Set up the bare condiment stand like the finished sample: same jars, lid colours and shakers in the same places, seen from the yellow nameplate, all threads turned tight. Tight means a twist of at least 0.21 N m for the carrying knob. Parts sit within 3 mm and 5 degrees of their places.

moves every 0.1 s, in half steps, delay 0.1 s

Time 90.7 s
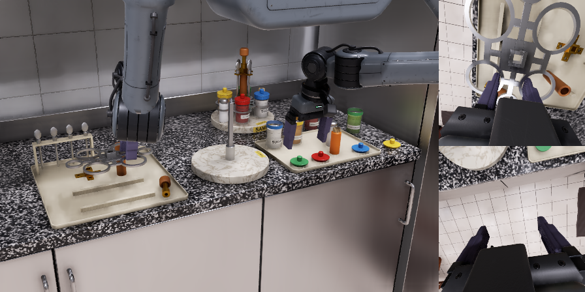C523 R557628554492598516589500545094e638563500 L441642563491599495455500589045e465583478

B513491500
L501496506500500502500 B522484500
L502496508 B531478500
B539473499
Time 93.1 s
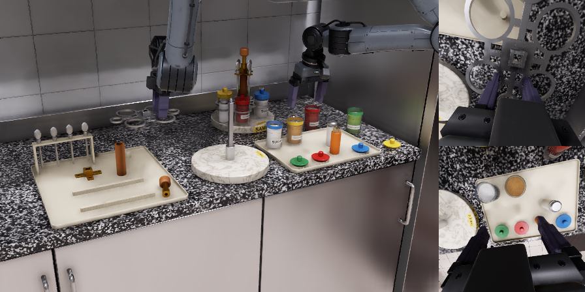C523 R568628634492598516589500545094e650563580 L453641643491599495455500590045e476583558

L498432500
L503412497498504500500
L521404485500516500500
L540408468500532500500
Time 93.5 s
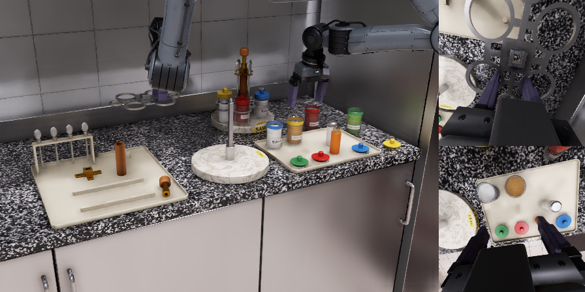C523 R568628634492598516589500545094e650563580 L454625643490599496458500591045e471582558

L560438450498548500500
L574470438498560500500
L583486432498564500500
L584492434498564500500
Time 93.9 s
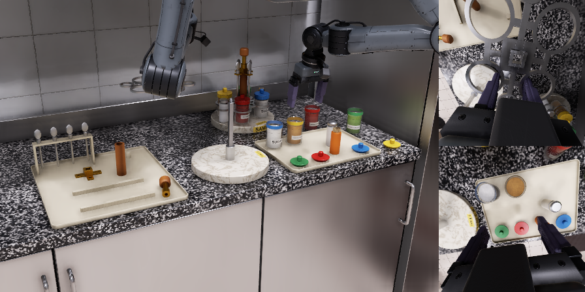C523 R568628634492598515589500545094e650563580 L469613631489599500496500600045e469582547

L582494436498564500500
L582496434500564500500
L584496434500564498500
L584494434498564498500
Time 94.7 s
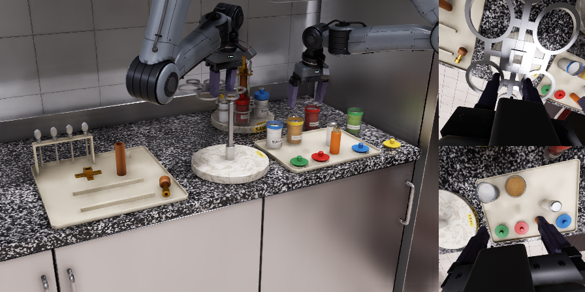C523 R568628634492598515589500545094e650563580 L506611602493599508582501558045e466577521

L545506465500534500500
L527512482500520500500
L511510493
hold
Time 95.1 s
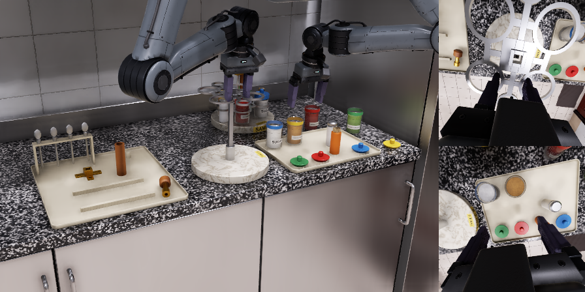C523 R568628634492598516589500545094e650563580 L515613595496599509593501537045e463576520

hold
hold
L500500500502500500500
L500506500
L498508500
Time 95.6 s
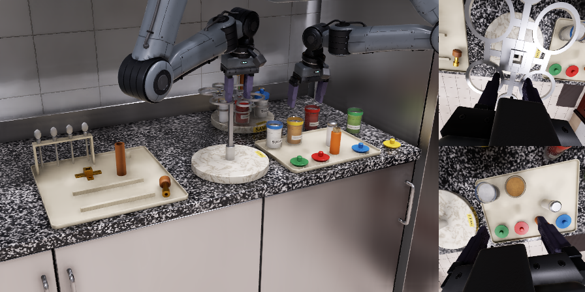C523 R568628634492598516589500545094e650563580 L515613595496599510593500537045e462576519

L498508502502500502500
L500510502
L500510500
L500510500
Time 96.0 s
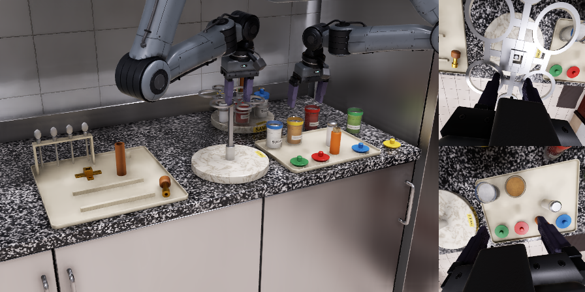C523 R568628634492598516589500545094e650563580 L515615595495599510593500537045e461575520

L498510500
L498510500
L500510500
L500508500
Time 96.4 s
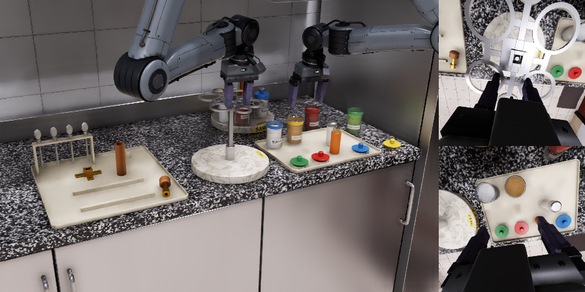C523 R568628634492598516589500545094e650563580 L514618595495599510593500537045e460575520

L500506500
hold
hold
L500500502
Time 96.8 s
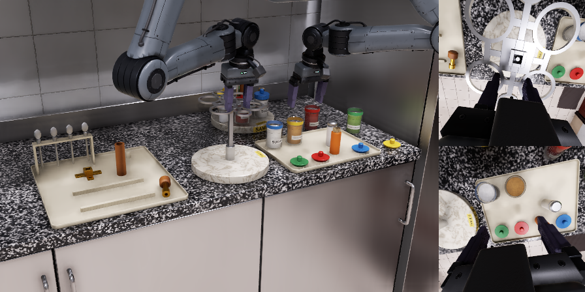C523 R568628634492598516589500545094e650563580 L515620595495599510593500537045e460575520

L500516502
L498532500
L498548500
L500556500
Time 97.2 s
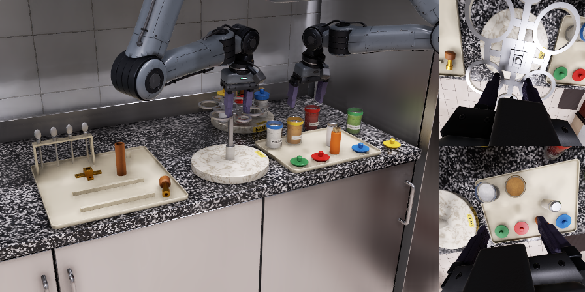C523 R568628634492598516589500545094e650563580 L515625595495599510593500537045e459575520

L500560500
L498560500
L498560502
L500558502
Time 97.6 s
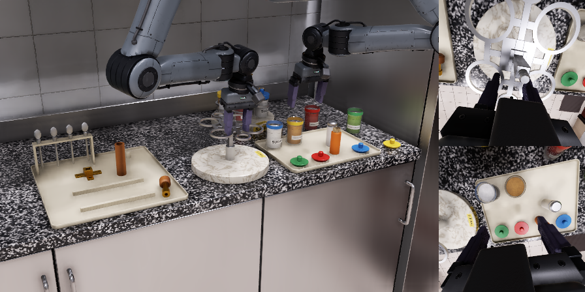C523 R568628634492598516589500545094e650563580 L515639595495599510593501537045e456574523

L500554502
L498548502
L498532502
L498518502
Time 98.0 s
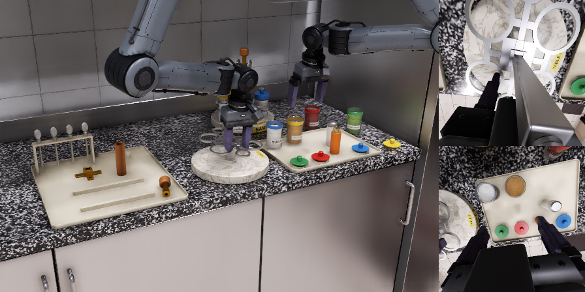C523 R568628634492598516589500545094e650563580 L515651595495599510593501537045e454575528

hold
L498500502
hold
hold
L498500502500500500511
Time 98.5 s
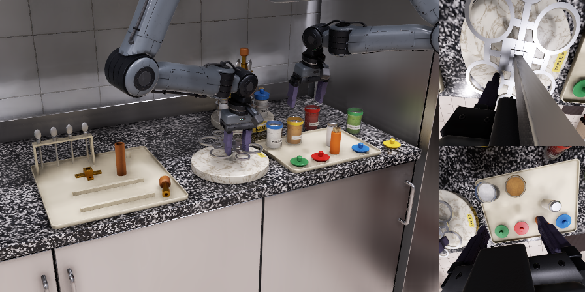C523 R568628634492598516589500545094e650563580 L515653595496599510593500537045e454575529

hold
hold
hold
hold
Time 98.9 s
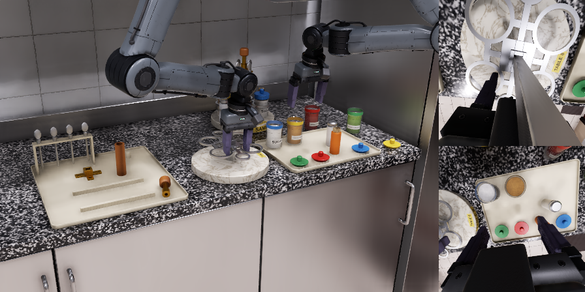C523 R568628634492598516589500545094e650563580 L515653595496599510593500537056e454575529

hold
R504502499500506500460 L502490498
R514504499502516500460 L502470498
R527508500502528502460 L487454489500500502500
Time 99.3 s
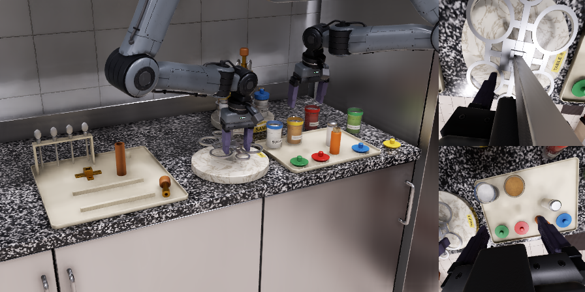C523 R569629634493598516591500541094e650563581 L514651595495599510593500537056e454575529

R539510501502542502500 L466442475504498507500
R544514494504556501500 L439444456507498515500
R553516500506562501463 L416458447509498521500
R561516505506564499500 L398466449506498519503e385414546
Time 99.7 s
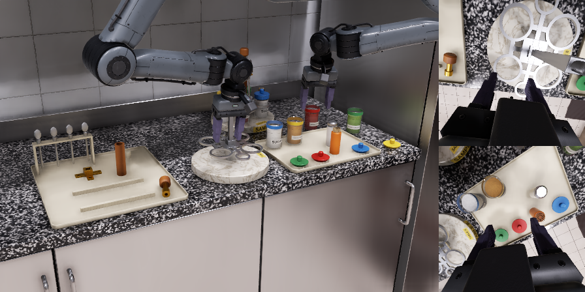C523 R580632634500598522600500501054e661556596 L503638587486598515592508538056e434564534

R557518491504564499500 L389468451505496513500e407406513
R552518496504556499500 L398470468504496507500e426410490
R540518497504542499500 L417476488502498500500e457428454
R532516497502534498500 L433482493501498496500e486444419
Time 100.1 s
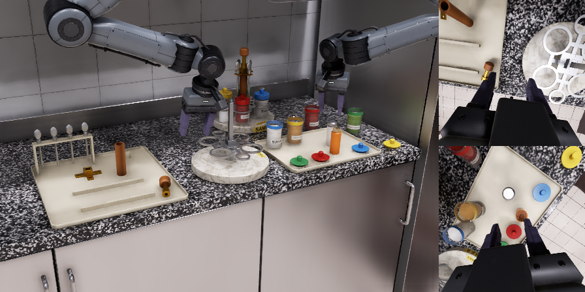C523 R590635633509597522593500462046e663554600 L482632580479596518591512541059e419548535

R527516500502528498500 L432482497501498496500e495450423
R516524498502518500500 L414476501501498496500e484440448
R509528502502510500500 L399470506501498494500
R504518501 L390468504500496492500
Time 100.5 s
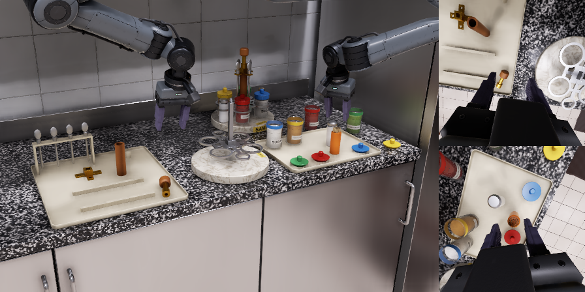C523 R595640633514597522584500446046e662555595 L465627580483597519590508542059e416535520

R502506500 L390468504500496490500
R502500502500500500500 L397472505502498491500
L407480505503498493500
L437500504501498496500
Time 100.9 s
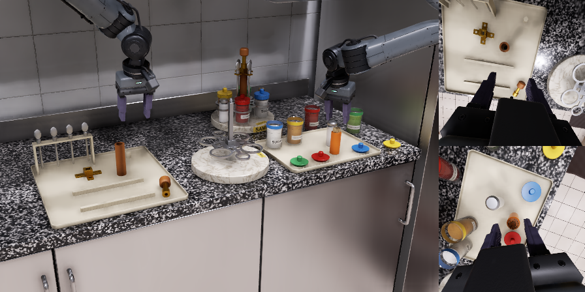C523 R595641633514597522584500445046e661556591 L441621580489598519590502544059e410512515

R500500500 L472520502
L494520501500500498500
hold
hold
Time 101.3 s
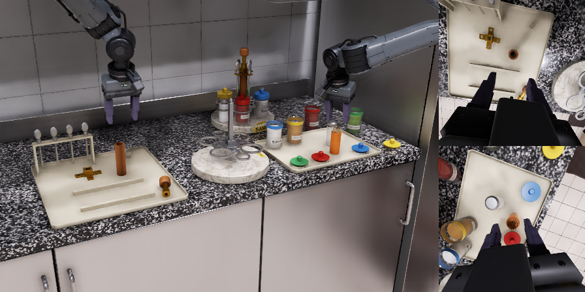C523 R595641633514597522584500445046e661556591 L435623581491598518590500545059e410509514

L500500500
R500502500
R500516500
R500532500
R500544498
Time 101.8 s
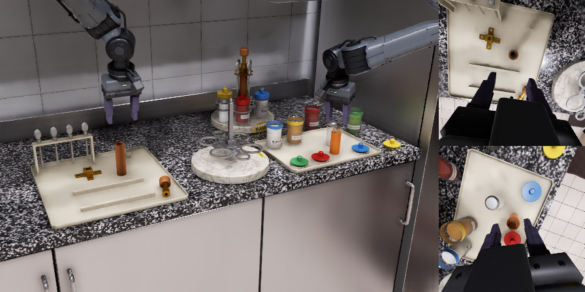C523 R595643633514597522584500445046e660556589 L435623581491598519590500545059e410509515

R500550500
R500546500
R500536498
R500520500
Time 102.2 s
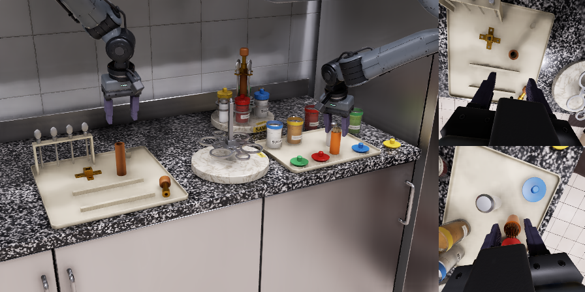C523 R595653632514597522584500445046e655559581 L435623581491598518590500545059e410509515

hold
hold
R500498500500500500480
hold
hold
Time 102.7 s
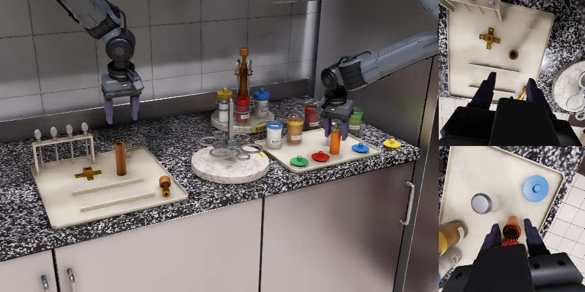C523 R595656632514597522584500445046e653560580 L435623581491598519590500545059e410509515

hold
hold
hold
hold
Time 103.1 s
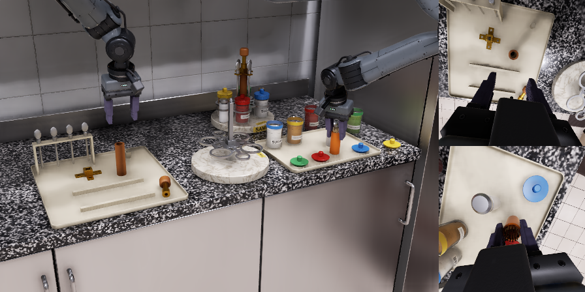C523 R595655632514597522584500445031e653560580 L435623581491598519590500545059e410509515

R500500500500500500493
hold
R500500500500500500504
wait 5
R500482500
R498460500
R490442502e529488555
R480428504500498500500e528492606
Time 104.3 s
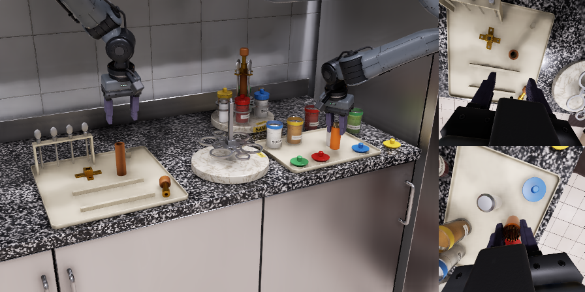C523 R595649632514597522584500445031e655559581 L435623581491598519590500545059e410509514

R475440506500496498500e513504632
R470468503500494498500e487514634
R468484503500494498500e475510635
R468488505500496498500e474498629
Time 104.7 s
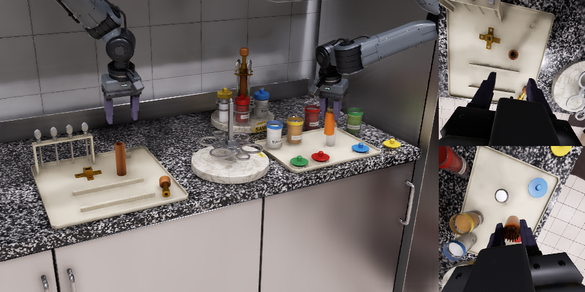C523 R589639633514596523586500448031e658559607 L435623581491598519590500545059e410509515

R471486507500496498500
R470484503500496498500
R458486503500494498500e473498555
R428484510499488496500e453516545
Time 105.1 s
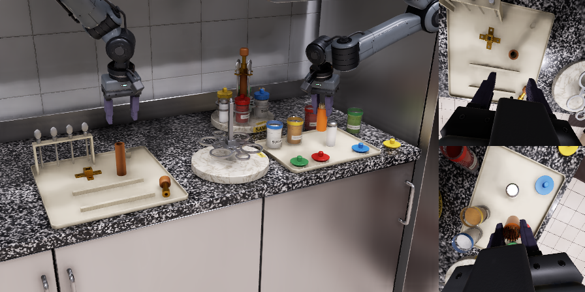C523 R582636634515596524587499451031e652558632 L435623581491598518590500545059e410509515

R396482513499484496500
R383480518501482496500
R385480516501482496500
R385480516501482496500
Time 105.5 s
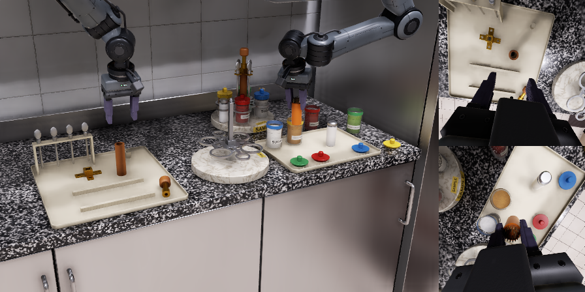C523 R560632638515595526592495462031e637564641 L435623581491598519590500545059e410509515

R384482514501482496500
R385482507502482498500
R385480497500482500500
R385480481497482505500
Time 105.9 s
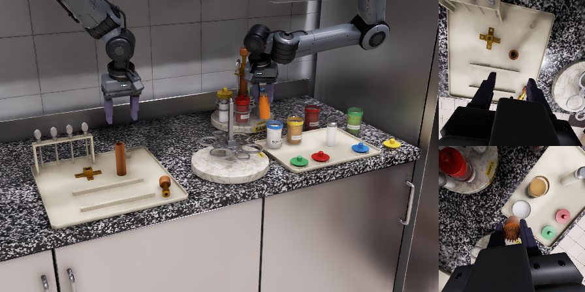C523 R534628640514595529597493475031e614572643 L435623581491598518590500545059e410509515

R388484466495482507500
R396492458496482509500
R406502458496484509500
R432524464495488507500
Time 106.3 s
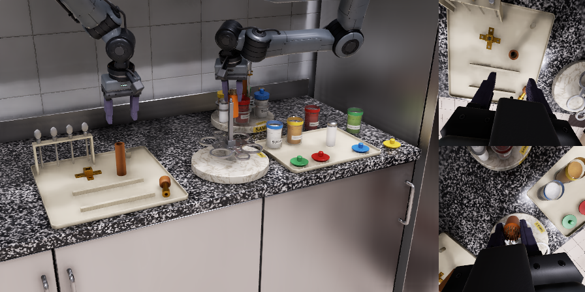C523 R510625633506596527599497489031e594577637 L435623581491598518590500545059e410509515

R458544477497492505500
R481546488499496504500
R493536495
R500518500
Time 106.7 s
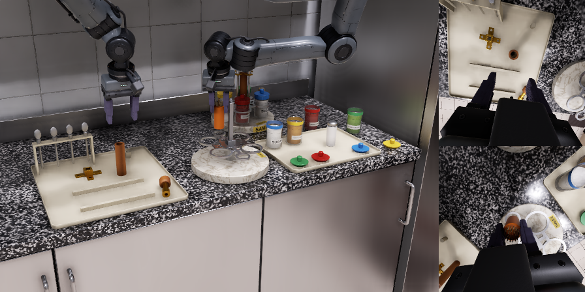C523 R502633628501597526600500494031e588580628 L435623581491598518590500545059e410509515

hold
R500500502
hold
R500500500
R500504502500500498500
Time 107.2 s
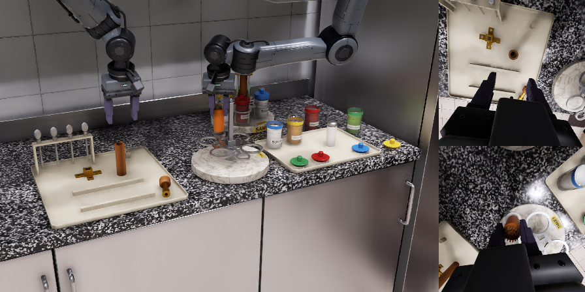C523 R501635628501597526600501494031e588580627 L435623581491598519590500545059e410509515

R500510502
R498512502
R500510500
R500510500
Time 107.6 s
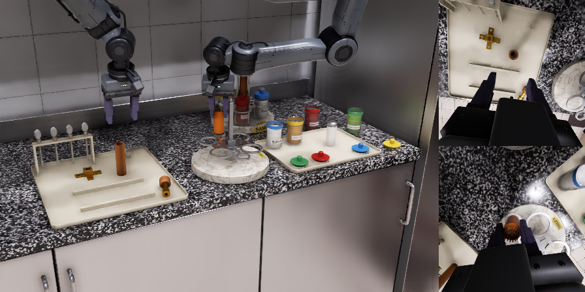C523 R501637628502597525600500494031e588580626 L435623581491598518590500545059e410509515

R500508500
hold
hold
R500516500
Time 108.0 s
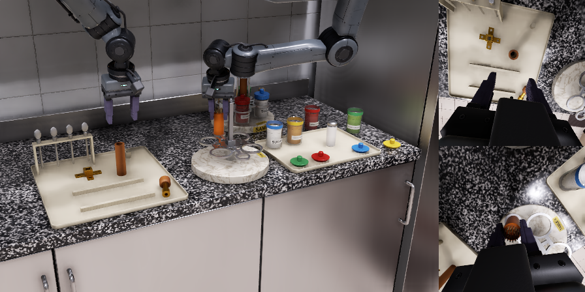C523 R501638628502597525600500494031e588581625 L435623581491598518590500545059e410509515

R500534500
R502542500
R502542500
R502534500
